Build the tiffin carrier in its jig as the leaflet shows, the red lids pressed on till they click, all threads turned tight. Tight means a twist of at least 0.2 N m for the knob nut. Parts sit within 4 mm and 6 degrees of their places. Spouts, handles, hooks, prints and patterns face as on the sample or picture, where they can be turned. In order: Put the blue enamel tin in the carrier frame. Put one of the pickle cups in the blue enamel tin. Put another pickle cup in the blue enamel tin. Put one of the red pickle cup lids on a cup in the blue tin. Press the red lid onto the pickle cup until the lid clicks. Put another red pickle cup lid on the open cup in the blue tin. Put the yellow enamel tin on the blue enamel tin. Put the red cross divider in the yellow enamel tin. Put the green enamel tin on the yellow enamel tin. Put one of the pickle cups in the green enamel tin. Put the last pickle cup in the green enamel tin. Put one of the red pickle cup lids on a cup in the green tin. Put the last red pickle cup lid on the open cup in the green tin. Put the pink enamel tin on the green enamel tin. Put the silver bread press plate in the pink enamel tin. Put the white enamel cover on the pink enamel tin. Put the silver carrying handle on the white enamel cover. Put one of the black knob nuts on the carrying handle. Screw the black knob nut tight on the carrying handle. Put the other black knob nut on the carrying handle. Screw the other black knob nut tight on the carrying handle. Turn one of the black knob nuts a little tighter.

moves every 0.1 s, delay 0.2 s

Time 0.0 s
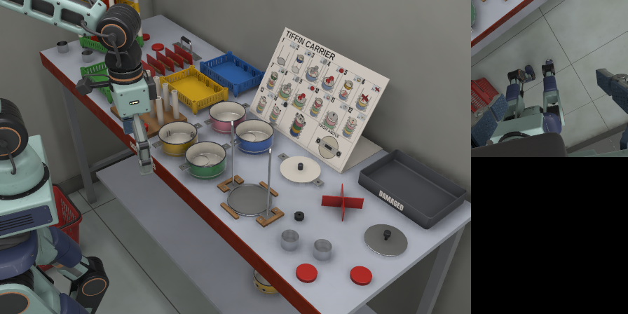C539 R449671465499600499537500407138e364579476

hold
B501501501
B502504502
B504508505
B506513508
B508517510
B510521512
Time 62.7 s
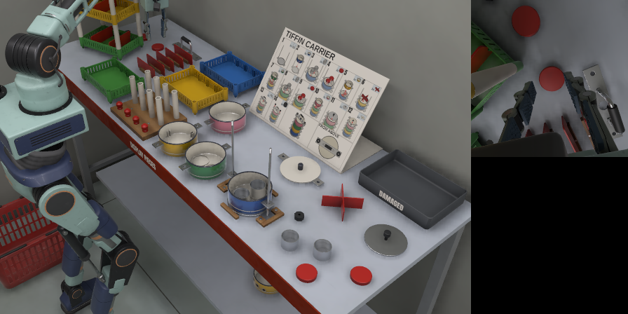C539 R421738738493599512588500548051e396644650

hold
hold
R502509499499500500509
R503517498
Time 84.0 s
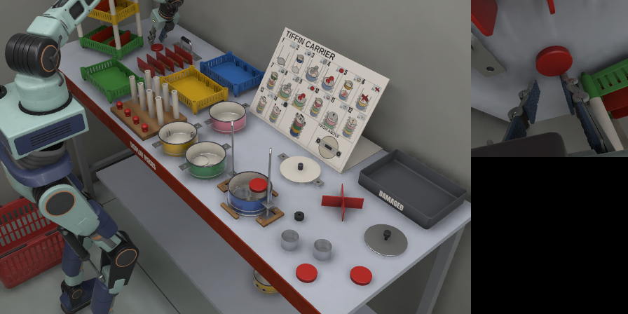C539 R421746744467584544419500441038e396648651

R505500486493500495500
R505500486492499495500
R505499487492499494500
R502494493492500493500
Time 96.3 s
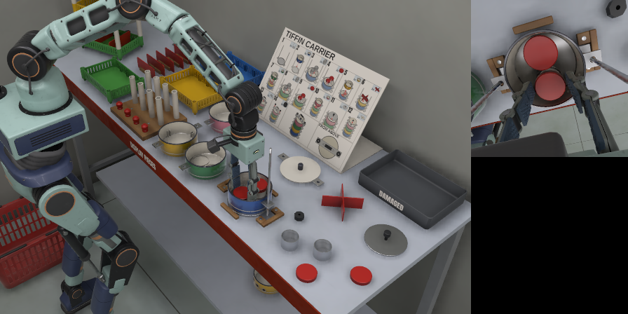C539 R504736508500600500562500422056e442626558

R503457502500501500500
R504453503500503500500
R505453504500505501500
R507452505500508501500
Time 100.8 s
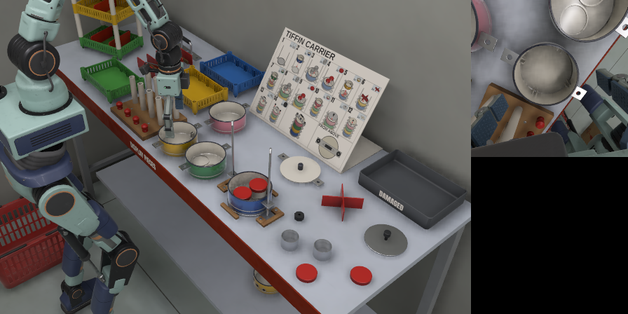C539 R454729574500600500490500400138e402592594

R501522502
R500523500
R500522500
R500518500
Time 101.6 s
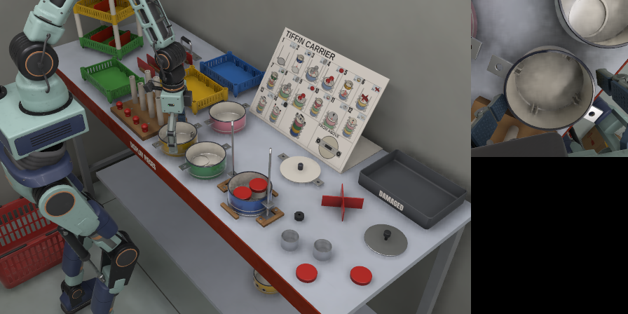C539 R455745575500600499491499400138e414599596

hold
R500500500500500500460
R500500500500500500460
R500500500500500500460
R500500500500500500460
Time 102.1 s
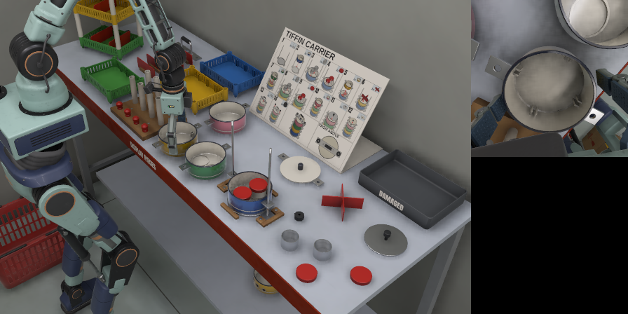C539 R455745575500600500491500400137e414599595

R500500500500500500460
R500500500500500500490
R500500500500500500490
R500500500500500500490
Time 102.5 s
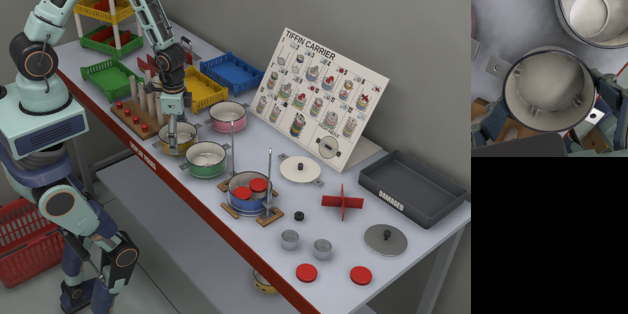C539 R455745575500600500491500400119e414599595

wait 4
R500491500
R500480500500499500500
R500467500500497500500
R500456500500494500500
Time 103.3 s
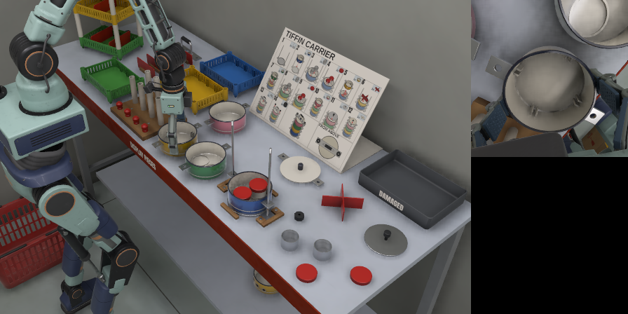C539 R455744575500600500491500400119e413599595

R500450500500488500500
R500448499500484501500
R503449496500482501500
R506450492500481500500
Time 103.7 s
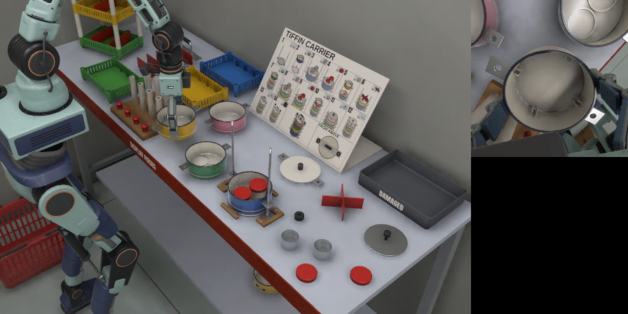C539 R455727575501600500501500400119e399590592

R511452487500481500500
R515455482500482500500
R518455480500482500500
R518455480500481500500
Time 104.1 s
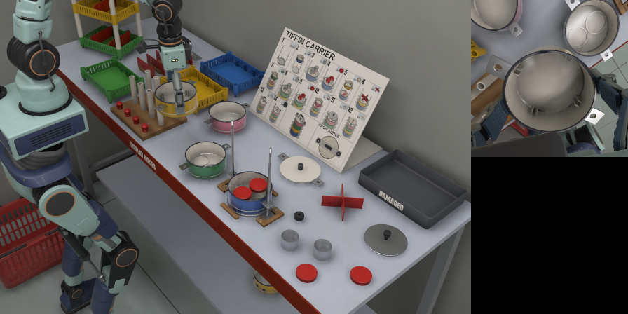C539 R458702571500600500532500405119e386583581

R519456480499481500500
R520461478499482500500
R524471474500482500500e518506505
R528483469500482499500e529510507
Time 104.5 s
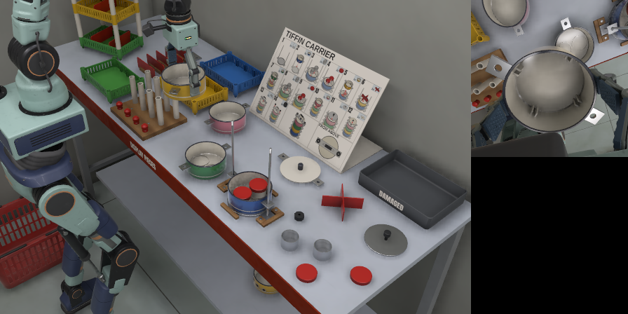C539 R465685563500600500554500416119e385582578

R532493465499482499500
R534498462499482499500
R535500460500482499500
R535500460500482499500
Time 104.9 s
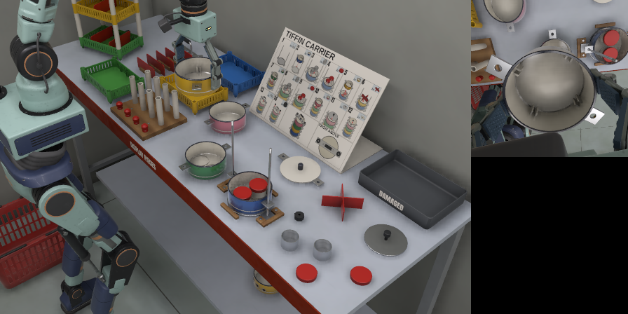C539 R478677548499600500577501436119e401588579

R534500461499481499500
R534499462499481498500
R535499461499482498500
R534501462499483499500
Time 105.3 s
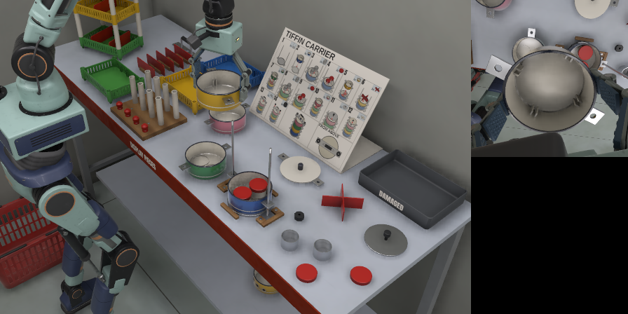C539 R491677533499600501590502457119e415595574

R530509467500484499500
R523519474500487499500
R513531485499493499500
R506537495
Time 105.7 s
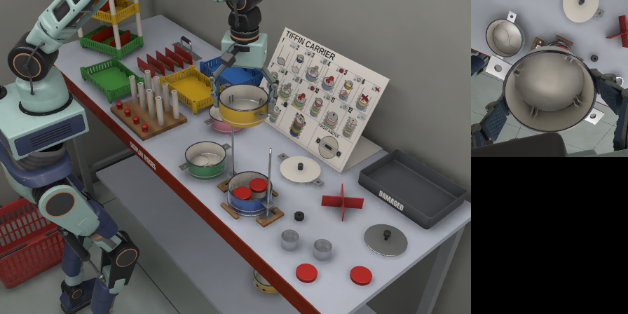C539 R506679516499600501598502482119e430609560

R502531501e504503507
R500519502500500499500e503502507
R499508501e501501503
hold
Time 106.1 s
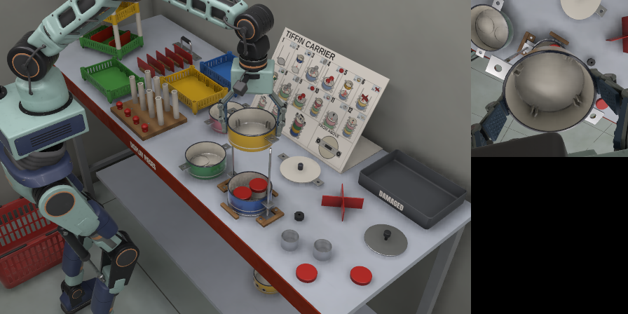C539 R509693512499600500599501489119e435615558

R500499500
hold
R500500500
R500502500
R499504500
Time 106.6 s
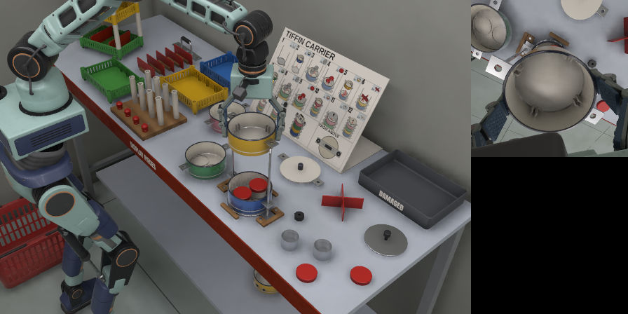C539 R509695512500600500599500489119e435615559

R499505500
R500504500
R500504500
R500505500
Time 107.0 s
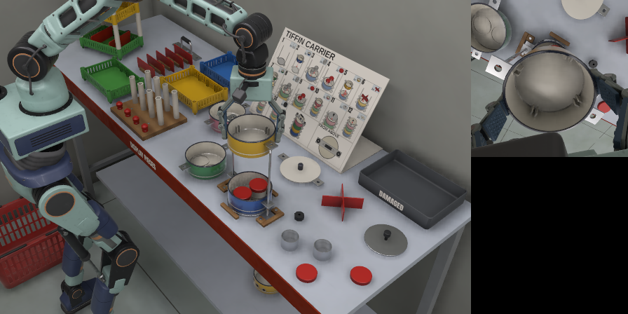C539 R509697512500600500599500489119e435615559

R500505500
R500504500
R500502500
hold
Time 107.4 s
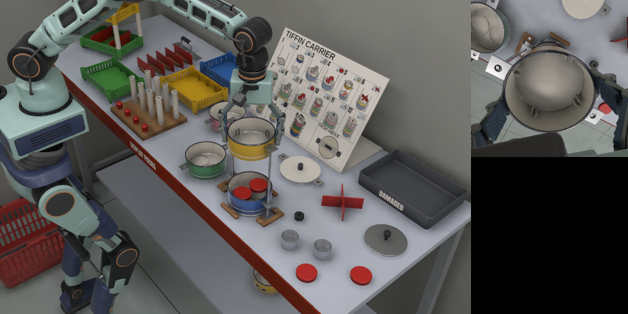C539 R509699512500600500599500489119e435616559

hold
R500507500
R499517500
R499528500
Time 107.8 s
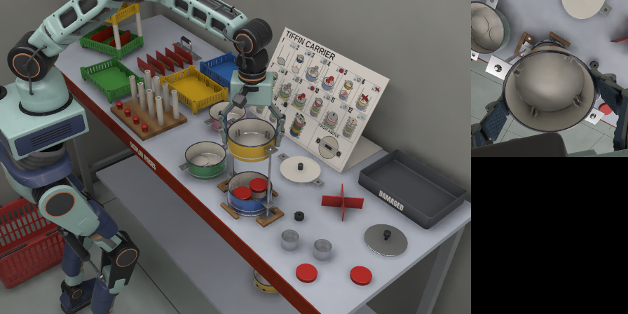C539 R509700512500600500599500489119e435616559

R500534500
R500539499
R500539499
R499536499
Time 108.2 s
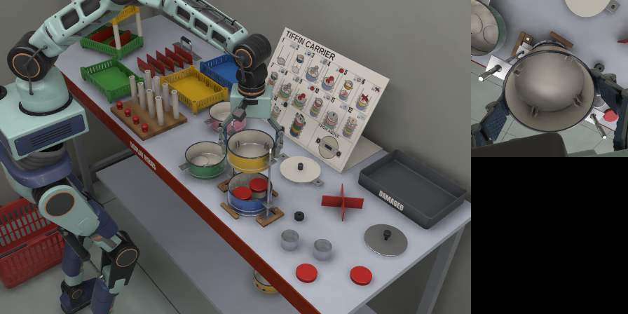C539 R509713512500600500599500489119e438620559

R499530500
R499522500e506509502
R500514500
R500510500
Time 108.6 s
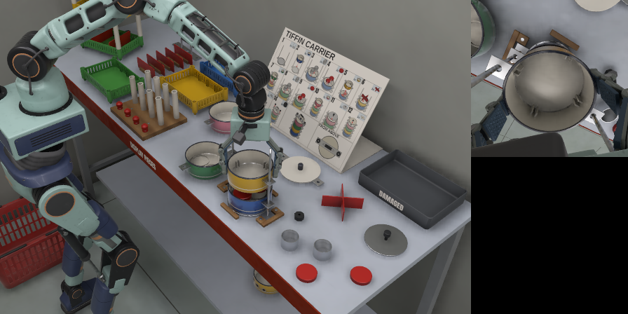C539 R508727512500600500599500489119e441624558

R500509500
R500505500
hold
hold
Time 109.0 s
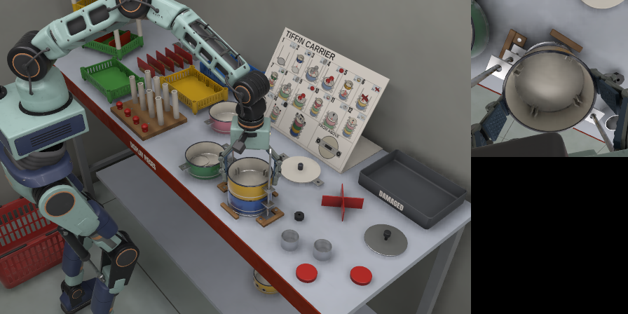C539 R508732512499600500599501489119e442627558

R500500500500500500500
hold
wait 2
R500500500500500500519
hold
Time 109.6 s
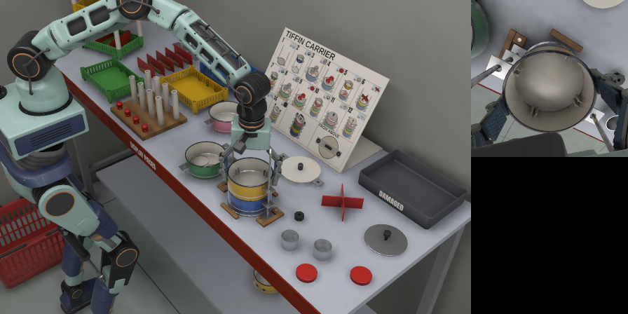C539 R508732512499600500599501489119e442627558

hold
hold
hold
hold
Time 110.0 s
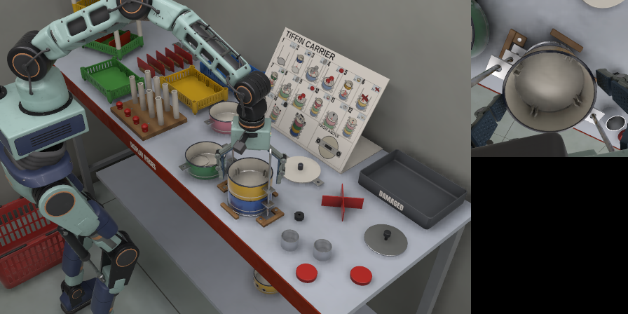C539 R508732512499600500599501489138e443627558

R500498500
R500492500500500499500
R500484500
R499475501
R499472500
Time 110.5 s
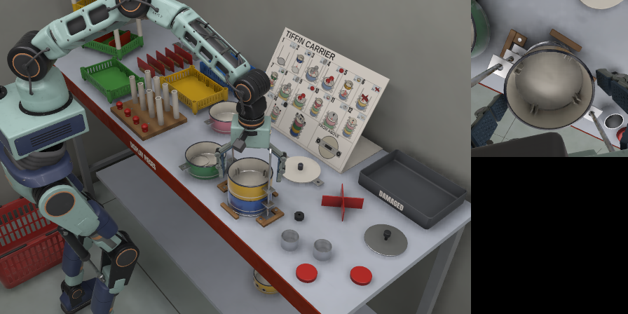C539 R508728512500600500599500489138e441625558

R500477500
R500486500
R500495500
hold
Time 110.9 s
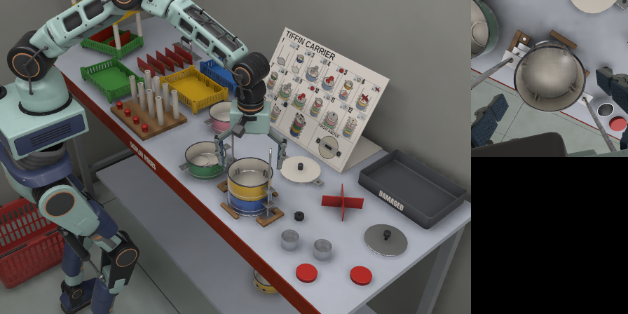C539 R508719512500600500599500489138e439621559

hold
R500491500500500500460
R500480500500500500460
R500466500500500500460
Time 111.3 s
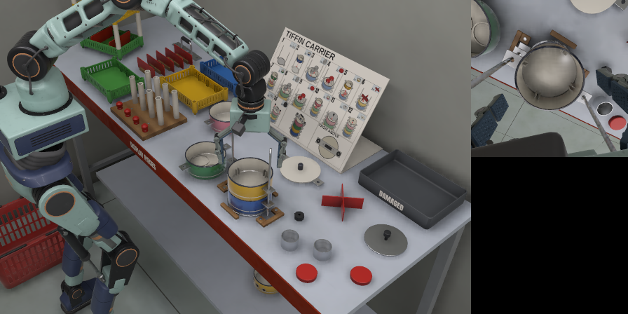C539 R508718512500600500599500489138e439620559

R499457500500500500460
R500449503500500500460
R500449508500500500460e492489504
R500455520500500501460e492489511
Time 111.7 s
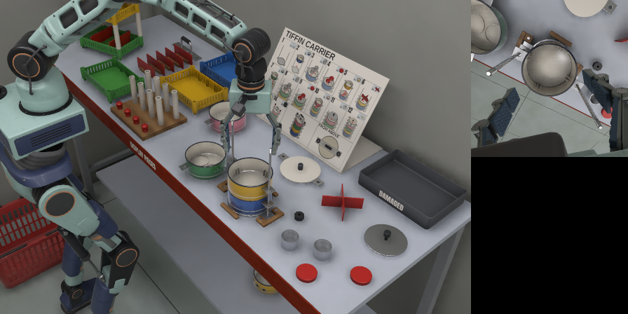C539 R508703512500600500599500489099e436616559

R501464534501500501460e491487517
R501478545500500500463e490486523
R501491551500500500500e490488527
R501497554
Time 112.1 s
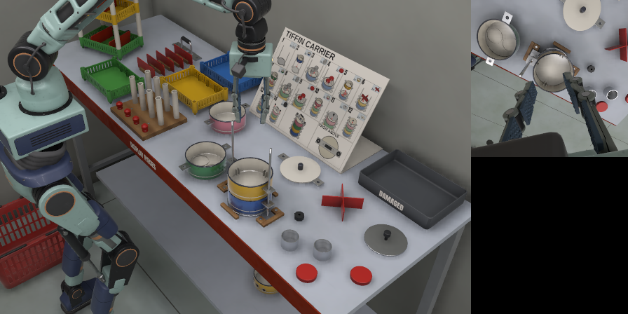C539 R509684523500600500599500489041e432610563

R502500553
R501502554
R501504554
R501506554
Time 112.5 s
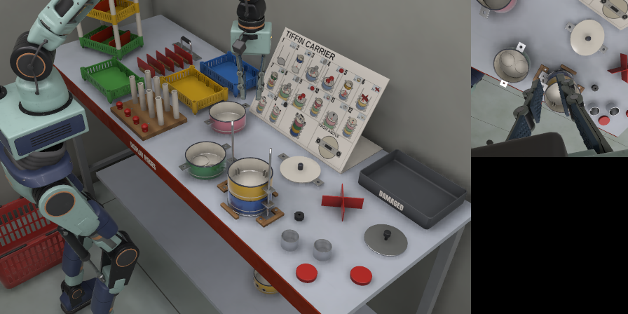C539 R510683546500600500599500489026e427605575

R501510552
R502514551
R502518551
R501520550e501508524
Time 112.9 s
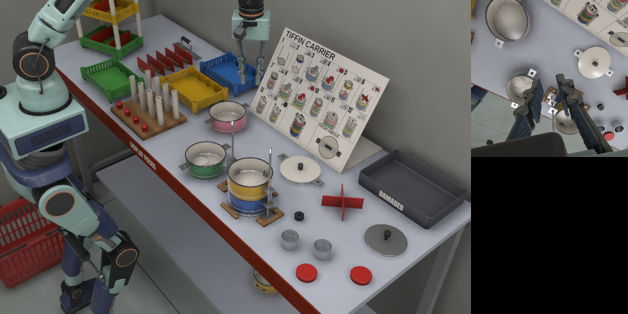C539 R510686569500600500599500489026e424604584

R501520550
R501521551501501500500
R502520549
R501520546
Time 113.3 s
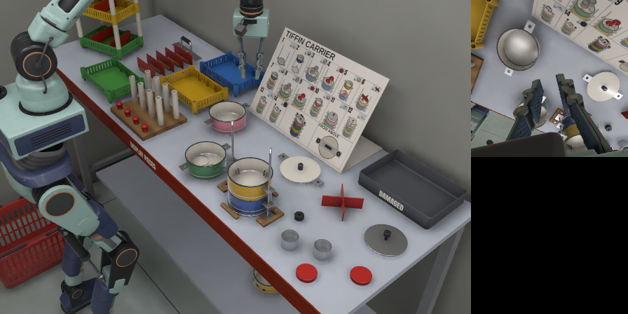C539 R511695591500600500599500489026e424607594

R501517541
R501512530
R501507518
R500503508
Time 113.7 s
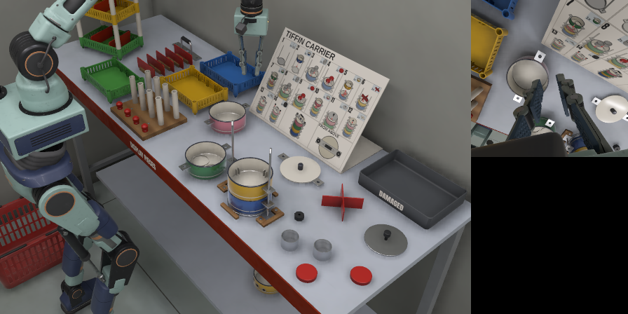C539 R512703610500600500599500488026e426613602

R500501503
hold
hold
hold
B500499500
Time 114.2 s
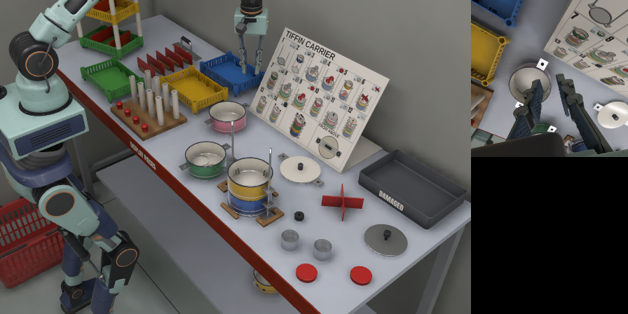C539 R512704613500600500599500488026e426614604

B499496500
B499493500
R500500499 B499490500
B498487500
B497484500
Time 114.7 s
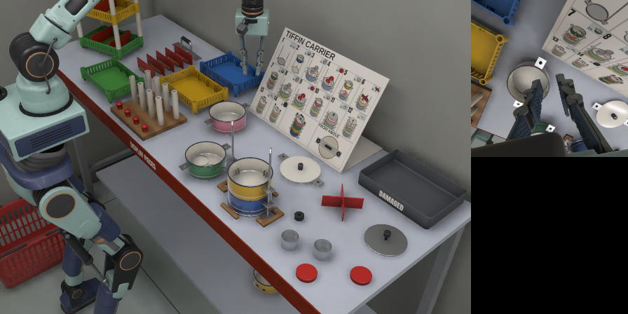C539 R513704611500600500599500488026e427614603

B497481500
B497479499
B497477499
B496475500
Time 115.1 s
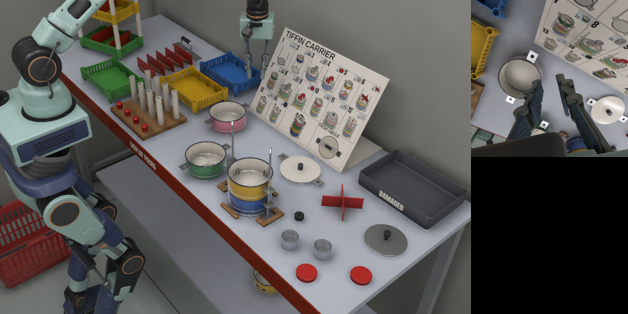C539 R517704605500600500599500488026e430614597

B496473500
B496471500
B495468500
B495466500
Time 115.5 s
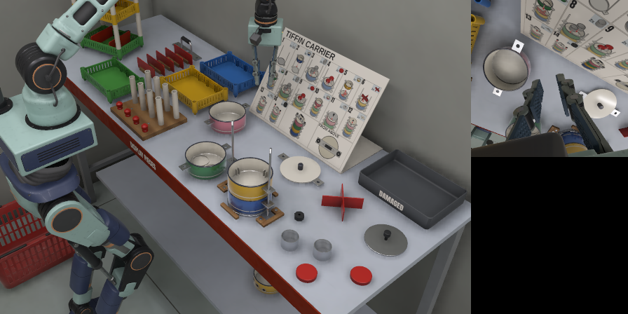C539 R523704593500600500599500488026e437614585

B495465499
B495464499
B494463499
B494462500
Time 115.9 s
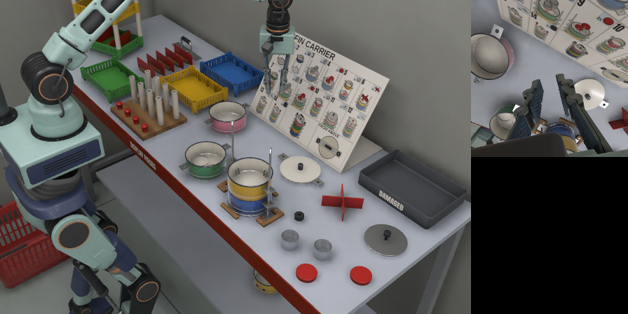C539 R530704582500600500599500488026e443614575

B494461500
B494460500
B494460499
B494461499
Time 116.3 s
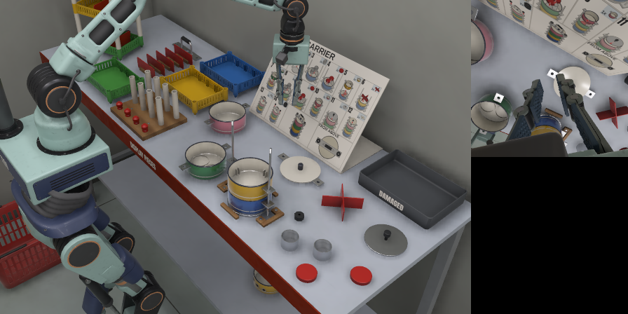C539 R539704567500600500599500487026e452614561

B494461500
B494461500
B494461499
B494462499
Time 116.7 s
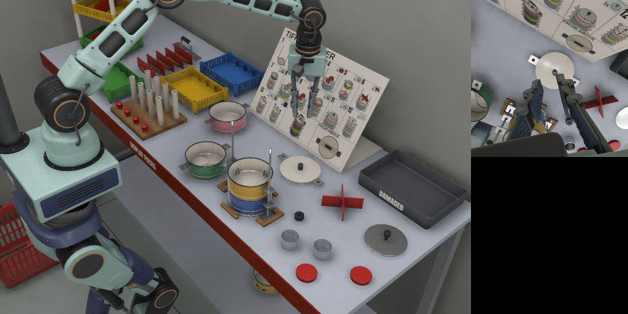C539 R549704550500600500599500487026e463614542

B495464500
B495465500
B495466500
B495467500
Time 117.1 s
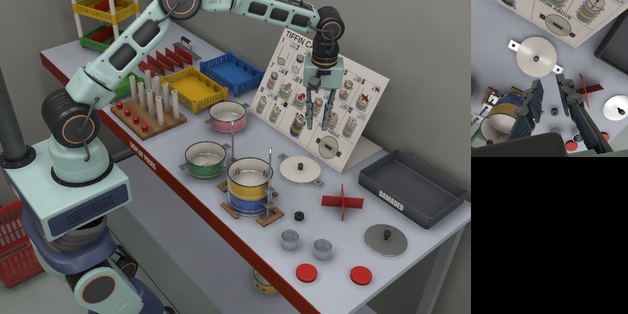C539 R556704537500600500599500487026e469614531

B495469499
B496471499
B496473500
B496475500
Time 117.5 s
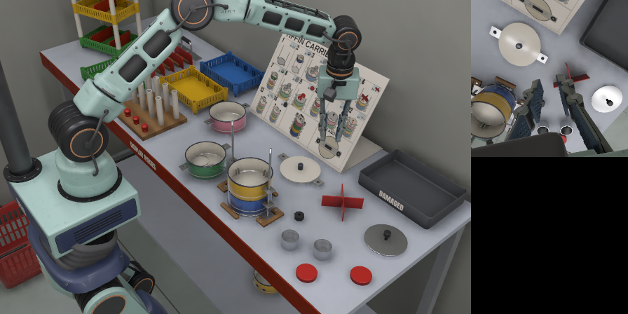C539 R563704524500600500599500487026e476614518

B496477500
B497480500
B498483500
B498486500
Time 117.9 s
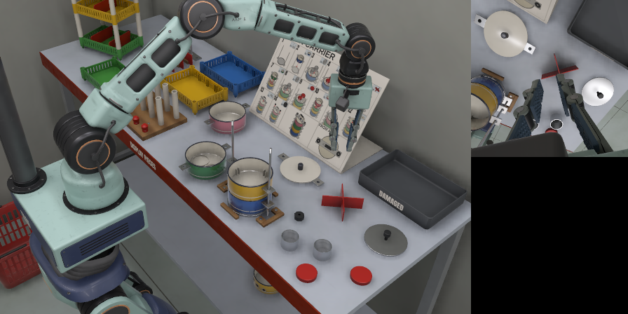C539 R569704515500600500599500487026e482614508

B498488499
B499491499
B499494500
B499497501
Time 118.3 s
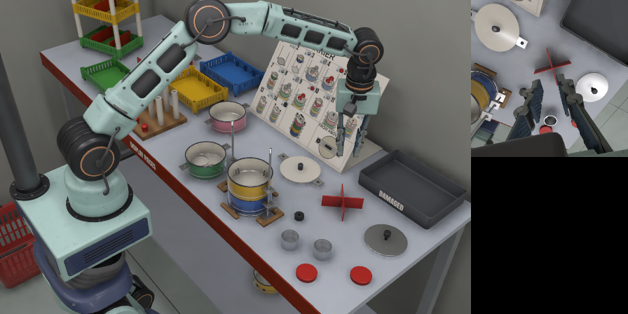C539 R572704509500600500599500487026e486614502

hold
hold
hold
R501510502
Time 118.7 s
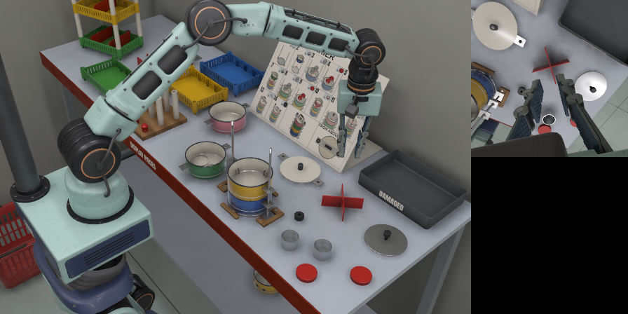C539 R572704509500600500599500487026e486614501

R501521503500499500500
R501535504
R501543503500499500500
R501547501
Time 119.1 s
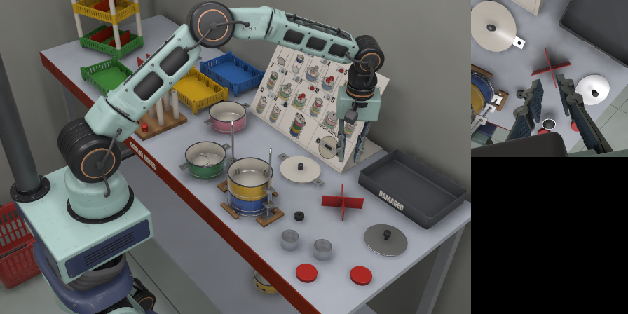C539 R572713510500600500599500488026e488617502

R501541501
R500531500
R500519500
R500509500
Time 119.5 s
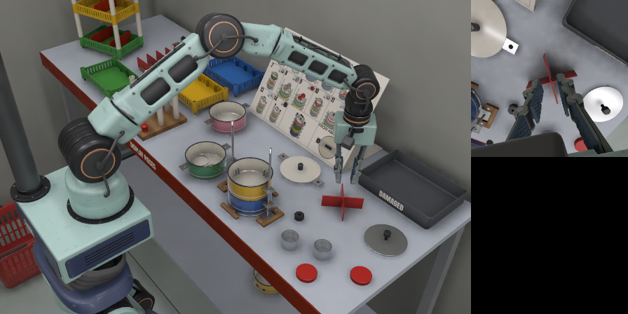C539 R573729510499600500599501489026e492623503

hold
hold
hold
R500507501
